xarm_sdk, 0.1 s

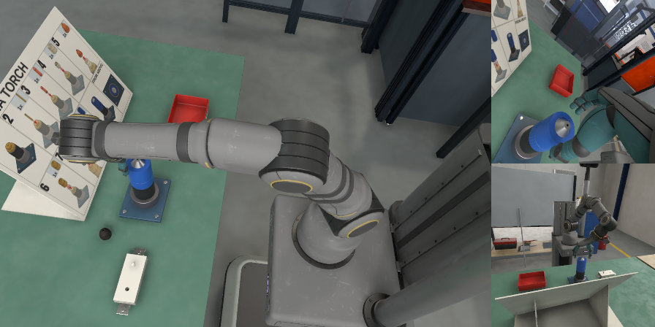R 491 -70 179, 0 0 -100, -39 -92 0, 63, tips 11 2 104, 19 77 106, 4 77 106. Base. Camera 304 345 815, -5 -57 -82, -99 -9 12
arm.set_servo_cartesian([490.8, -70.2, 178.9, -179.9, -0.2, -22.9])
arm.set_gripper_position(665)
arm.move_thumb(11.5, 1.7, 104.5)
arm.move_index(19.1, 77.5, 105.5)
arm.move_middle(4.0, 77.4, 105.6)
base.move(0.0, 0.0, 0.0)

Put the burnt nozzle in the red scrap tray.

arm.set_servo_cartesian([497.2, -68.4, 200.6, -179.9, -0.2, -5.0])
arm.set_gripper_position(565)
arm.move_thumb(12.5, 9.0, 104.5)
arm.move_index(17.5, 70.7, 105.5)
arm.move_middle(3.0, 70.6, 105.6)
base.move(0.0, -0.2, 0.0)
